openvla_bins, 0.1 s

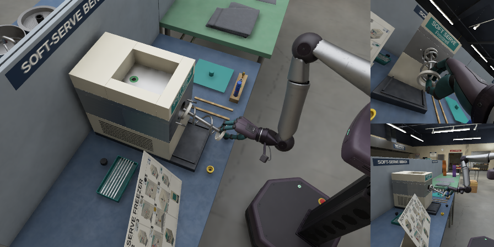R 166 38 1156, -65 16 75, -63 -67 -40, 21, tips 14 24 124, 24 62 124, 6 58 122, -10 43 56, -22 42 51. Base. Camera 1188, 4 -55 -83

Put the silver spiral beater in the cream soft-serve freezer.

126 128 128 128 128 128 17 128 128 128 128 128 128 128 128 128 128 128 128 128 128 128 128 128 128
